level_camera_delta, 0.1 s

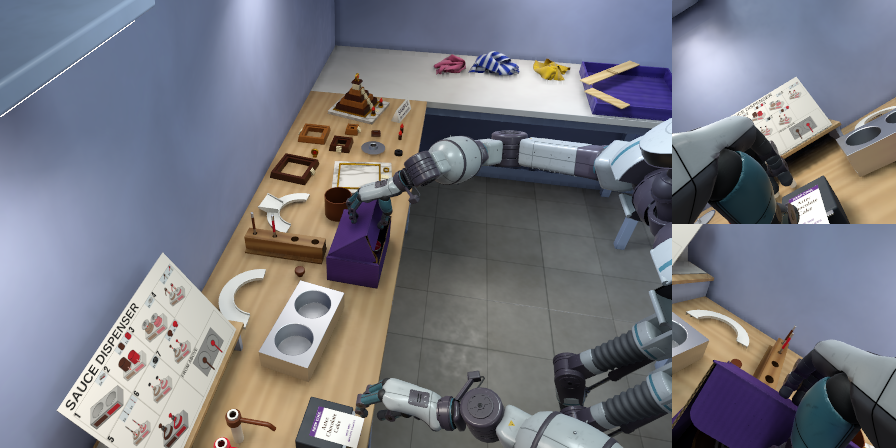R 90 1059 1227, -15 99 2, -96 -15 24, 63, tips 22 16 153, 29 99 155, 6 100 154. L 77 1064 589, -50 85 17, 83 53 -19, 23, tips 21 -36 153, 30 -80 155, 5 -80 154. Base. Camera 1234, -1 66 75, 100 1 0

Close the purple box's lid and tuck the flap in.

R500502501500500500485t500503500i500499500m500499500 L494515470495503501500t500500500m500500500
